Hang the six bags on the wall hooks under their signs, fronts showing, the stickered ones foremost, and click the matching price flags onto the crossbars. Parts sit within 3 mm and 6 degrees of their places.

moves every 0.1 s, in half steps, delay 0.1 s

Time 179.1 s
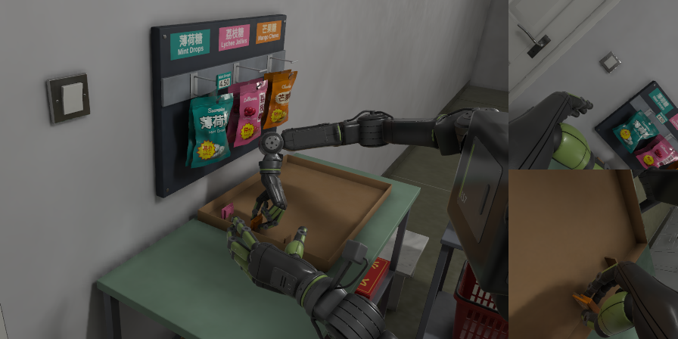C524 R512663526447581477580539454013t516531624i524560625m506559626r490540566l479539559e588598553 L512601421493497600599511507096t515512623i521394624m504394625r487393622l472396602e598646347

Rt499503501i499500500m500494500
Rt500499500m500494499
Rt501505498i500497499m500498498r500500499
Rt501510496i499494498m500497497r500500497l500501498
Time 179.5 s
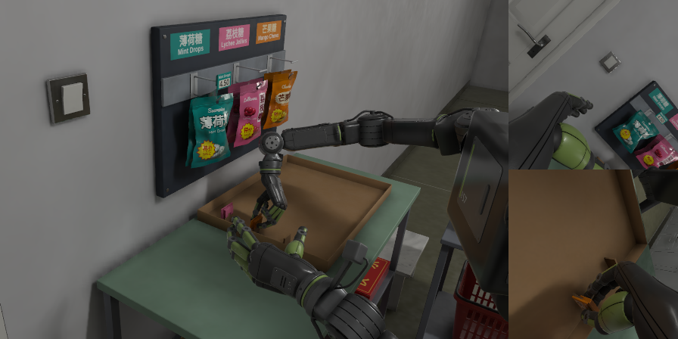C524 R512663526447581477580539454011t515530625i523559626m506554626r490540566l479539559e588598553 L512601421493497600599511507096t515512623i521394624m504394625r487393622l472396602e598646347

Rt500511497l501500497
R501496497t500509498m500496498r500500497l501501497
R501492497r500500497l501501498
R502486499r500500497l500500498
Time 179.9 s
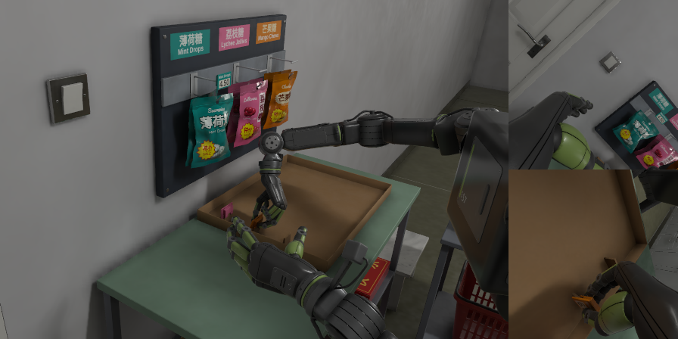C524 R512663526447581477580539454008t515533624i523557625m507556625r490540563l479540556e588598553 L512601421493497600599511507096t515512623i521394624m504394625r487393622l472396602e598646347

R502482499t501508498r500500497l500500498
R502478499
R502476499m499495498r500501497l500501498
R501480497
